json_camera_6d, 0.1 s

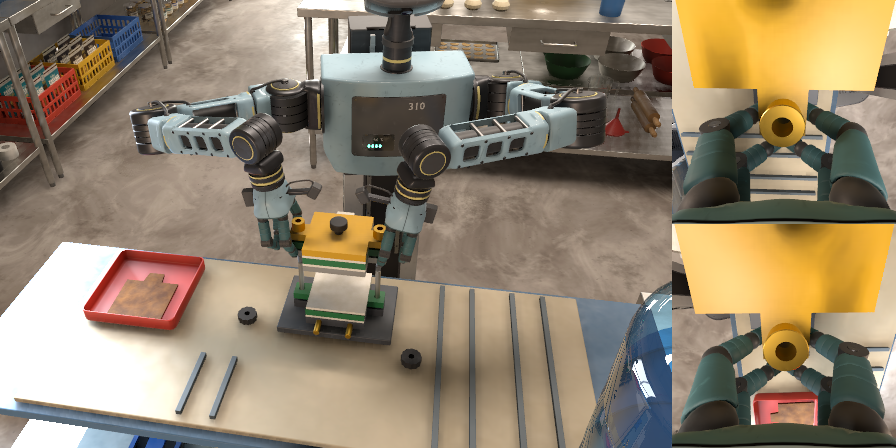R -92 37 1133, 18 81 56, -17 59 -79, 25, tips 19 -20 130, 19 21 131, -19 5 126, -19 -5 125. L 103 56 1105, -17 77 61, 17 -59 79, 25, tips 19 20 130, 19 -21 131, -19 -5 125, -19 5 125. Base. Camera 897, -1 -79 -61
{"right": {"position": [-0.092, 0.037, 1.133], "rotation": [0.968, -0.052, -0.244, -0.168, 0.587, -0.792], "gripper": 0.025, "thumb": [0.019, -0.020, 0.130], "index": [0.019, 0.021, 0.131], "middle": [-0.019, 0.005, 0.126], "ring": [-0.019, -0.005, 0.125]}, "left": {"position": [0.103, 0.056, 1.105], "rotation": [-0.971, -0.236, 0.030, 0.167, -0.586, 0.793], "gripper": 0.025, "thumb": [0.019, 0.020, 0.130], "index": [0.019, -0.021, 0.131], "middle": [-0.019, -0.005, 0.125], "ring": [-0.019, 0.005, 0.125]}, "base": [0.000, 0.000, 0.000]}

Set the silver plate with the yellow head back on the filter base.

{"right": {"position": [-0.092, 0.040, 1.136], "rotation": [0.968, -0.057, -0.244, -0.165, 0.585, -0.794], "gripper": 0.010, "thumb": [0.018, 0.008, 0.117], "index": [0.019, -0.022, 0.103], "middle": [-0.019, -0.019, 0.109], "ring": [-0.019, 0.018, 0.109]}, "left": {"position": [0.103, 0.060, 1.108], "rotation": [-0.971, -0.237, 0.023, 0.162, -0.586, 0.794], "gripper": 0.010, "thumb": [0.018, -0.009, 0.115], "index": [0.019, 0.022, 0.103], "middle": [-0.019, 0.019, 0.108], "ring": [-0.019, -0.019, 0.109]}, "base": [0.000, 0.000, 0.000]}
